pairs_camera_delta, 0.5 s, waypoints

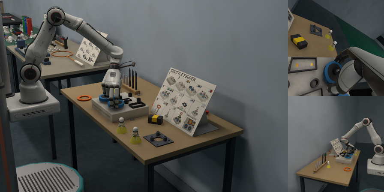R -166 35 2170, 0 94 35, -11 35 -93, 92, tips 21 11 177, 34 123 178, 9 124 178, -14 60 80, -31 59 72. Base. Camera 875, 0 -94 -35

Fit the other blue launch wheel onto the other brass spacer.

position x=+1 y=+0 z=+0 rotation rx=+0.0 ry=+0.0 rz=-0.1 grip=+10 thumb thumb_x=+0 thumb_y=-7 thumb_z=+0 index index_x=+0 index_y=+6 index_z=+0 middle middle_x=+0 middle_y=+6 middle_z=+0 ring ring_x=+0 ring_y=+0 ring_z=+2 little little_x=+1 little_y=-1 little_z=+1 | base forward=+0 left=+0 turn_left=+0.0
